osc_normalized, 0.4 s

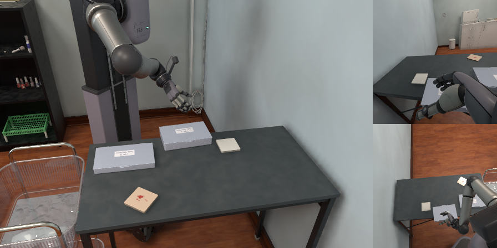R 364 -24 127, 61 53 -59, 55 -82 -17, 65, tips 13 1 106, 17 79 105, 4 79 105, -11 79 102. Camera 916 -885 676, -46 70 -54, 83 55 1

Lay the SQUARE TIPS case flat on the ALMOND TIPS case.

[-0.035, -0.013, 0.003, 0.306, 0.046, -0.310, -0.46, 0.002, 0.003, -0.001, -0.001, -0.032, 0.000, 0.000, -0.021, 0.000, 0.000, -0.032, 0.003]
